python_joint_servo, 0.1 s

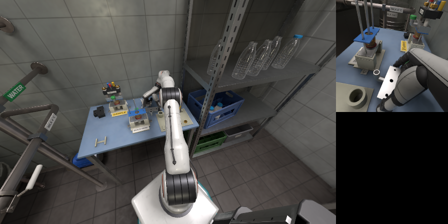R joints 35 58 50 -6 122 -129, 611 -228 821, -38 24 -89, 53 85 0, 91, tips 22 -10 177, 21 143 178, 9 62 105, -14 57 94, -30 56 84. Torso joints 391. Base. Camera 4 102 1461, 54 -46 -70, -65 -76 0
arm.servo_j([0.608, 1.012, 0.877, -0.101, 2.132, -2.252])
arm.gripper.move(0.091)
arm.move_thumb(0.022, -0.010, 0.177)
arm.move_index(0.021, 0.143, 0.178)
arm.move_middle(0.009, 0.062, 0.105)
arm.move_ring(-0.014, 0.057, 0.094)
arm.move_little(-0.030, 0.056, 0.084)
torso.move(0.391)
base.move(0.000, 0.000, 0.000)

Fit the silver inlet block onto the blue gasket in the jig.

arm.servo_j([0.608, 1.017, 0.868, -0.104, 2.137, -2.253])
arm.gripper.move(0.085)
arm.move_thumb(0.022, -0.006, 0.177)
arm.move_index(0.021, 0.139, 0.178)
arm.move_ring(-0.014, 0.057, 0.093)
arm.move_little(-0.030, 0.055, 0.085)
